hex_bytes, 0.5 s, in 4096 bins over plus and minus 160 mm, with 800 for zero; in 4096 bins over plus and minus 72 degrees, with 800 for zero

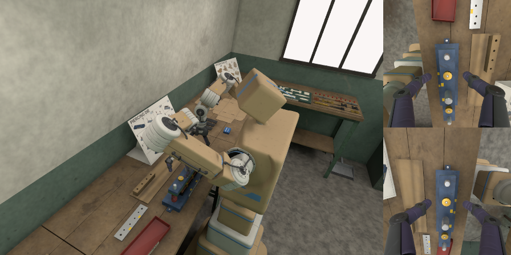R 86 739 937, 0 100 0, 90 0 -44, 62, tips 0 -39 146, 0 39 146. L -10 741 743, 0 100 -1, -90 0 44, 63, tips 0 40 146, 0 -39 146. Base. Camera 938, 4 55 84, 100 -7 0

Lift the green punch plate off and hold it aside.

7EC7F3A3B7FF8028088138008008008008008007D3804A277FD7FB801807800800800800800800800800800
